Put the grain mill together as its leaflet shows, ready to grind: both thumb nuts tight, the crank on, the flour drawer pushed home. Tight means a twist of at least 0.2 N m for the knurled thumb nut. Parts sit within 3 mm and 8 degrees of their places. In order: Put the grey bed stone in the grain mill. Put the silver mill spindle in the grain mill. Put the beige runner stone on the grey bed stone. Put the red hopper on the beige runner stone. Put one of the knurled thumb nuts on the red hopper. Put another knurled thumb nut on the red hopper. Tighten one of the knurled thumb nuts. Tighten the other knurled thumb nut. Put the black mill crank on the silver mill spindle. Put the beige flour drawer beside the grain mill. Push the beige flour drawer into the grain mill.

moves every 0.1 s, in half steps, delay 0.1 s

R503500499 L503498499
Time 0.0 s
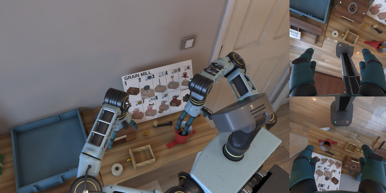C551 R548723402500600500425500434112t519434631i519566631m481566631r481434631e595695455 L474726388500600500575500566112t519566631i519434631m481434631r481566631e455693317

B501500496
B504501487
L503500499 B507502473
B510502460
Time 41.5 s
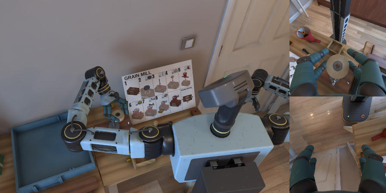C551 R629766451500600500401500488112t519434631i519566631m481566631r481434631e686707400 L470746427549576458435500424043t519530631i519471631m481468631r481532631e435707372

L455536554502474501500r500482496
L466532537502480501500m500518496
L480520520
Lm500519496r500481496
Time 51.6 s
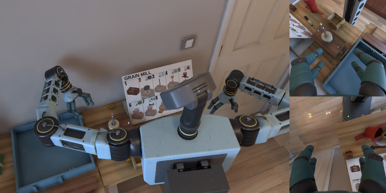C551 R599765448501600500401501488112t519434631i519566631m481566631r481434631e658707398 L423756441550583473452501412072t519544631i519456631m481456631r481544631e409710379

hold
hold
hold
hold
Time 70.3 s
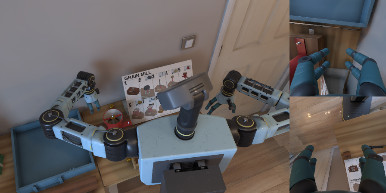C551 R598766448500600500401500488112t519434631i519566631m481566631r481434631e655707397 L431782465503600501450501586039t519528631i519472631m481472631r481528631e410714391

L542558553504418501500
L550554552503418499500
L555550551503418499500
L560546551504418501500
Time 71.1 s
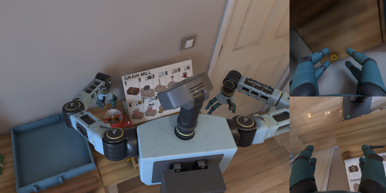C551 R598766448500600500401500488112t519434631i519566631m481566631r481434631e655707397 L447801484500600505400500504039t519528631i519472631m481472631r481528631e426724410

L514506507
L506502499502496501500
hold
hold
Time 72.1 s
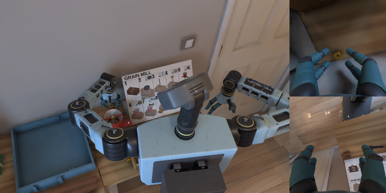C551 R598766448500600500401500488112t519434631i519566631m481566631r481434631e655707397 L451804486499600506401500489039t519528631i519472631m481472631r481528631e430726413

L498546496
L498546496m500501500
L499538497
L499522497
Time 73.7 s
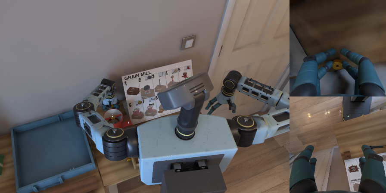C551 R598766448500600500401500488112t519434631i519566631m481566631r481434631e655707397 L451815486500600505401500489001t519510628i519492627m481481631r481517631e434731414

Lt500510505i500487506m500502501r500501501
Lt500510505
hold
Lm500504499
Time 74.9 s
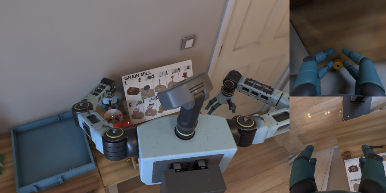C551 R598766448500600500401500488112t519434631i519566631m481566631r481434631e655707397 L451812486499600505401500489019t518519631i519483631m481482631r481520631e433730414

L494416480r500494498
L493402471
L491400470r500493498
L491406470m500505498
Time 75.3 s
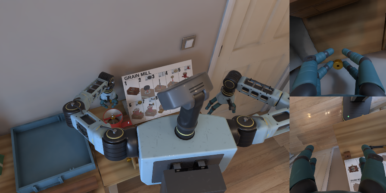C551 R598766448500600500401500488112t519434631i519566631m481566631r481434631e655707397 L450797482499600506401500489018t518517631i519483631m481482631r481520631e425724410

L494422477r500493499
L496438481m500506498r500492499
L497460486
L497478493r500492498
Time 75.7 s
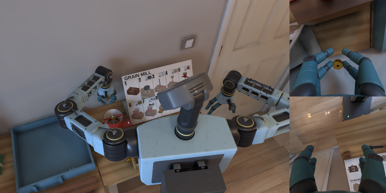C551 R598766448500600500401500488112t519434631i519566631m481566631r481434631e655707397 L448784478499600505401500489018t518517631i519483631m481482631r481519632e420718405

Lm500507498
hold
Lr500492497
Lr500491497
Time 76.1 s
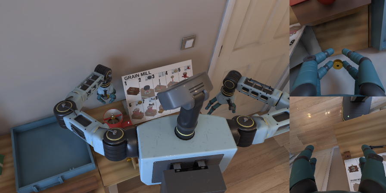C551 R598766448500600500401500488112t519434631i519566631m481566631r481434631e655707397 L448782478499600505401500489018t518517631i519483631m481481631r481519632e419718405

Lm500508498 B499500505
B498501517
Lr500491497 B496501533
Lm500509497 B494502547
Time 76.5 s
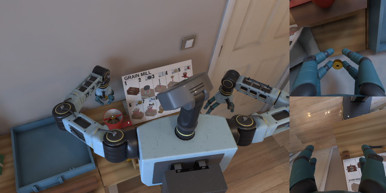C551 R595766450500600500401500485112t519434631i519566631m481566631r481434631e654707399 L444782475499600505401500486018t518517631i519483631m481481631r481518632e418718402

B492502558
B491502566
Lm500510497 B491502571
B491502571
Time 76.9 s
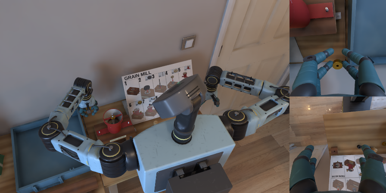C551 R576766455500600500405500467112t519434631i519566631m481566631r481434631e645707416 L423782453498600505405500468018t518517631i519483631m481481631r481518631e411717379

Lr500490496 B491502567
B492502560
Lm500511497 B494502549
B496501535
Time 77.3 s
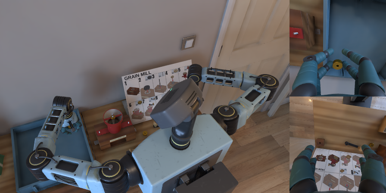C551 R555766458500600500414500450112t519434631i519566631m481566631r481434631e629707433 L405782426498600504413500451018t518517631i519483631m481481631r481518631e408718350

B497501520
Lm500511496
L504498500
Lm500512496
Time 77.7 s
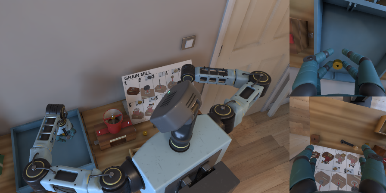C551 R549766458500600500416500445112t519434631i519566631m481566631r481434631e623707438 L402782419498600504416500446018t518517631i519483631m481482632r481518631e408718340

Lr500489497
hold
Lm500512496
Lr500488496
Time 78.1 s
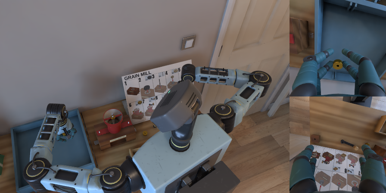C551 R549766458500600500416500446112t519434631i519566631m481566631r481434631e623707438 L402782419497600504416500447018t518517631i519483631m481482631r481518631e408718340

hold
hold
L515498502500516500500m500512495
L534498506500532500500
L554498512500552500500r500487495
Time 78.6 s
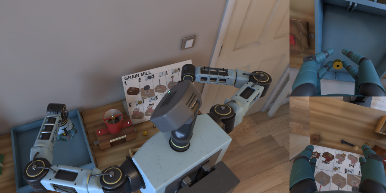C551 R549766458500600500416500446112t519434631i519566631m481566631r481434631e623707438 L403782419498600504413500451018t518517631i519483631m481482631r481518631e408718341

L567500516500566500500m500512495
L574500519500574500500
L577498520500578500500m500513496
L578498519502578499500
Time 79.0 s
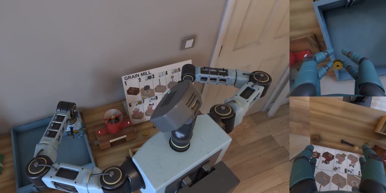C551 R550766458500600500416500446112t519434631i519566631m481566631r481434631e623707438 L415782422499600505401500490018t518517631i519483631m481482631r481518631e409718343

L578498519502578499500
L578500519502578499500
L574498519500576500500m500514495r500487495
L565498515500566500500
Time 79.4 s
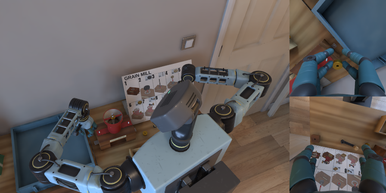C551 R550766458500600500416500446112t519434631i519566631m481566631r481434631e623707438 L429782426502600505407500538018t518517631i519483631m481482631r481518631e411719348

L551498512500552500500
L531498505500530500500r500486495
Lm500515495
hold
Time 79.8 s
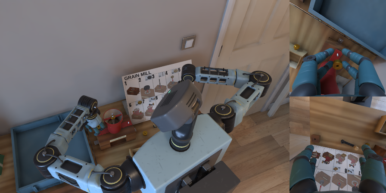C551 R550766458500600500416500446112t519434631i519566631m481566631r481434631e623707438 L438782428503600504422500563018t518517631i519483631m481482631r481518631e413719353

hold
hold
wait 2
Lm500516495
hold
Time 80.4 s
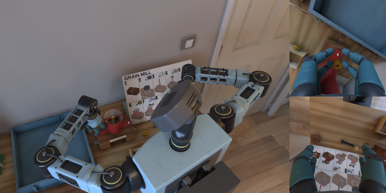C551 R550766458500600500416500446112t519434631i519566631m481566631r481434631e623707438 L438782428503600504422500563018t518517631i519483631m481482631r481518631e413719353

hold
L498512497502500499500m500516494r500485495
L498524497502500496500
L497534495
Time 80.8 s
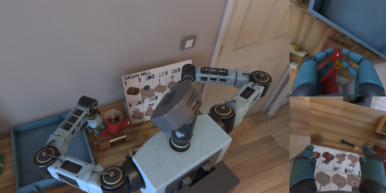C551 R550766458500600500416500446112t519434631i519566631m481566631r481434631e623707438 L438783428503600504422500563018t518517631i519483631m481482632r481518631e413720353

L497534495503500498500
L498532497
L501526497
L501516497
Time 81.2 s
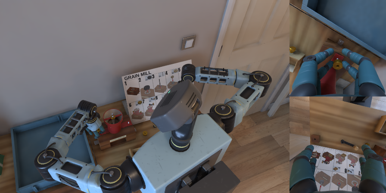C551 R550766458500600500416500446112t519434631i519566631m481566631r481434631e623707438 L437789428504600505422500563018t518517631i519483631m481482632r481518631e413722352

Lm500516493r500484495
hold
Lr500484494
Lm500516493
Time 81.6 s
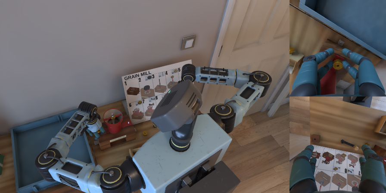C551 R550766458500600500416500446112t519434631i519566631m481566631r481434631e623707438 L437791428504600506423500563018t518517631i519483631m481482631r481518632e413723352

hold
Lr500483494
L501500497
L501504497m500517494
L499506498502510499500r500483493
L496504500502526496500
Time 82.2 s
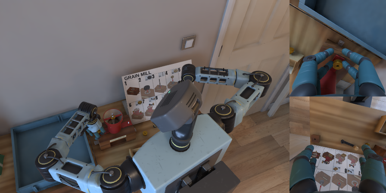C551 R550766458500600500416500446112t519434631i519566631m481566631r481434631e623707438 L437791428504600506423500563018t518517631i519483631m481482631r481518632e413723352

L494504501504544495500
L493504504506558494500
L493504504506562494500e500494504
L493504504503558494500
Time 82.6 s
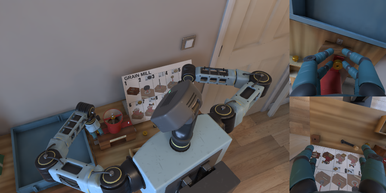C551 R550766458500600500416500446112t519434631i519566631m481566631r481434631e623707438 L436792429509599507443500582018t518517631i519483631m481482631r481518631e413723352

L495502503501546495500t500509500i500491500m500508495r500492495
L498502501501526497500m500507495r500494495
L499502498m500505496r500495496
Lm500504497r500496497
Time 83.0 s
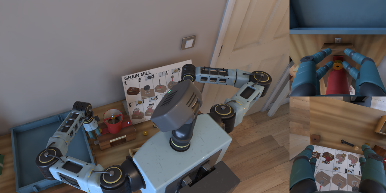C551 R550766458500600500416500446112t519434631i519566631m481566631r481434631e623707438 L436792430514599505465500594032t518525631i519476631m481482630r481519629e413723353

Lm500503498r500497498
Lm500502499r500499499
Lm500500499r500499500
Lm500499500r500501500
Lm500498501r500501501
Lm500497502r500502501
Lm500495502r500503502
Lm500495502r500504502
R494504494500494500500t500512500i500488500m500488500r500512500 Lr500504501
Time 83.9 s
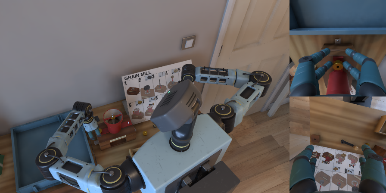C551 R550766458500600500416500446112t519434631i519566631m481566631r481434631e623707438 L435792430513599505465500594036t518526631i519474631m481478630r481522630e413723353

R483514491500484500500
R466530485500468500500t500511500i500489500m500489500r500511500 Lm500499500
R448544479500454500500t500510499i500490499m500490499r500510499
R431558474500440500500t500511500i500490500m500490500r500510500
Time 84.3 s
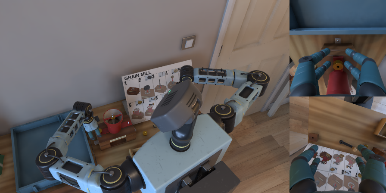C551 R547768457500600500421500438093t519446631i519555632m481555632r481445632e621708440 L436792430513599505465500594036t518526631i519474631m481474631r481525631e413723353

R419566469501430502500t500511500i500489500m500489500r500511500
R412574466501422502500t500512500i500489500m500489500r500511500
R411576464501420502500t500512500i500489500m500489500r500511500
R411576464501418502500t500512500i500489500m500489500r500511500
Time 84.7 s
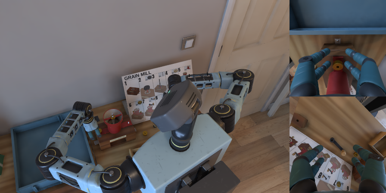C551 R533780453501600499453500412068t519459631i519543631m481543631r481457631e609715449 L435792430513599505465500594036t518526631i519474631m481474631r481526631e413723353

R411576464501418502500t500505500i500489500m500489500r500511500e401542529
R415574467502422503500t500505500i500495500m500495500r500505500e403538520
R422568470502428503500i500495500m500495500r500505500
R434556474501440502500t500505499i500494499m500494499r500506499
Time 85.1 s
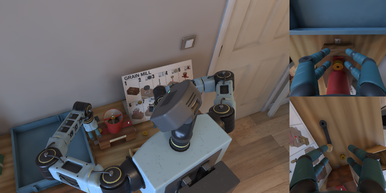C551 R517794447501600499501499400046t519469631i519532632m481532632r481468632e591723455 L435792430513599505465500594036t518526631i519474631m481474631r481526631e413723353

R448542479501452502500t500512497i500482496m500482496r500518496
R466528485501468502500t500501500i500498500m500498500r500502500
Rt500497501
hold
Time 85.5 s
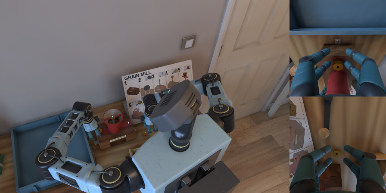C551 R507803443501600500533499406027t519478630i519521630m481521630r481479630e580728455 L435792430513599505465500594036t518526631i519474631m481474631r481526631e413723353

hold
Ri500502500m500502500r500498500
hold
hold
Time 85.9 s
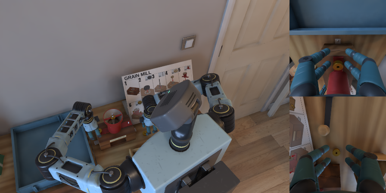C551 R506803443500600500535500406039t519472631i519528631m481528631r481472631e579728455 L435792430513599505465500594036t518526631i519474631m481474631r481526631e413723353

hold
R503500501
hold
hold
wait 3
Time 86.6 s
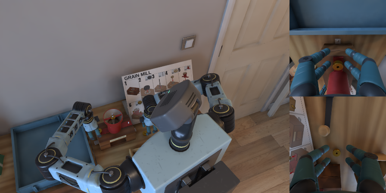C551 R506804443500600500535500406040t519472631i519528631m481528631r481472631e579728455 L435792430513599505465500594036t518526631i519474631m481474631r481526631e413723353

hold
R498510501
R497522502t500501500i500498500m500498500r500502500
R495538503t500505499i500493499m500493499r500507499
R497546502t500501500i500499500m500499500r500501500
R498544501501500502500
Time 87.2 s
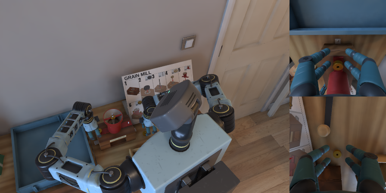C551 R506807444500600500535500406037t519473631i519526631m481526631r481474631e578730455 L435792430513599505465500594036t518526631i519474631m481474631r481526631e413723353

R501536497
R502522499i500501500m500501500r500499500
hold
hold
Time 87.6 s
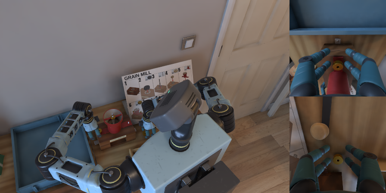C551 R505814444500600500535500406037t519473631i519526631m481526631r481474631e577733454 L435792430513599505465500594036t518526631i519474631m481474631r481526631e413723353

Rt500505500i500495500m500495500r500505500
hold
Rt500505500i500495500m500495500r500505500
Rt500505500i500495500m500495500r500505500
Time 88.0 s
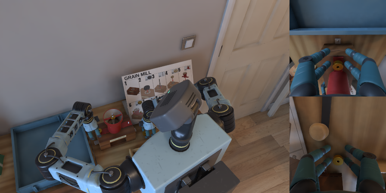C551 R505815444500600500535500406030t519477631i519523631m481523631r481477631e577733454 L435792430513599505465500594036t518526631i519474631m481474631r481526631e413723353

Rt500502500i500498500m500498500r500502500
Rt500509497i500488496m500488496r500512496
Rt500517493i500474489m500474489r500526489
Rt500522489i500467482m500466481r500534481
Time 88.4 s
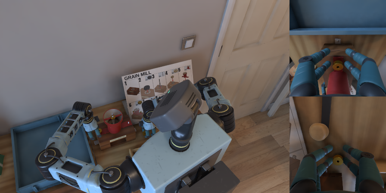C551 R505815444500600500535500406020t519482631i519518631m481519631r481481631e577733454 L435792430513599505465500594036t518526631i519474631m481474631r481526631e413723353

Rt500514494i500479489m500470485r500530485
Rt500490505i500514506m500500501r500500501
Rt500489505i500515506
Rm500499501
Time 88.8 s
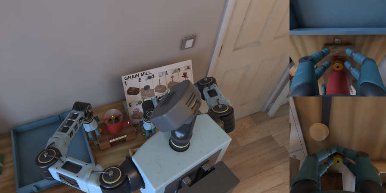C551 R505815444500600500535500406000t519492627i519504626m481518631r481482631e577733454 L435792430513599505465500594036t518526631i519474631m481474631r481526631e413723353

hold
Rt500499500m500497500r500503500
R501498497
R501486497i500500501m500496499
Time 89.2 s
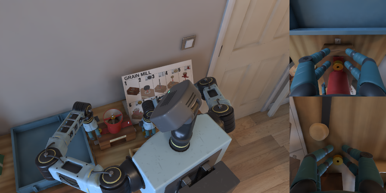C551 R505814444500600500535500406019t519482631i519517631m481519632r481481632e577733454 L435792430513599505465500594036t518526631i519474631m481474631r481526631e413723353

R501468497500498500500r500504499
R498446501500490500500i500499500
R494428501500480500500m500496498r500505498
R480410505500468500500m500495498
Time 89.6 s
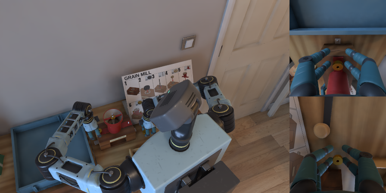C551 R505810444500600500536500407019t519482631i519518631m481519632r481481632e578731455 L435792430513599505465500594036t518526631i519474631m481474631r481526631e413723353

R464400505500460500500r500505498
R439406511500454500500r500505498e447458513
R419422516499454498500m500494498r500506498e425464507
R413440519499458498500e417472501
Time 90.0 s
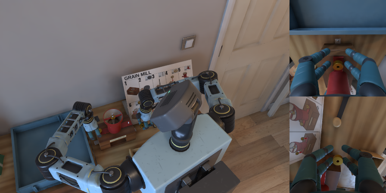C551 R499793446499600500557501418018t519482631i519517631m481519632r481481631e574724457 L435792430513599505465500594036t518526631i519474631m481474631r481526631e413723353

R421452516500466500500
R440462512501474502500m500494498r500506498
R460470507501480502500m500493498r500507498
R479480503
